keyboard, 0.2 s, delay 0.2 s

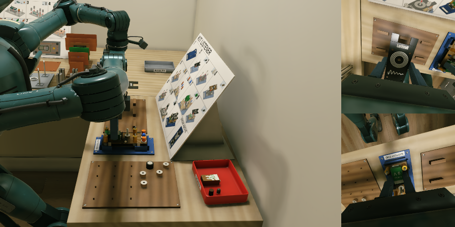R -127 540 902, 1 100 0, -9 0 100, 25. L -147 473 1115, 0 100 0, 9 0 -100, 57. Base. Camera 584, 3 46 89, 100 -7 0

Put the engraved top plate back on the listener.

R> r2 i1 j1 z15 L> x6
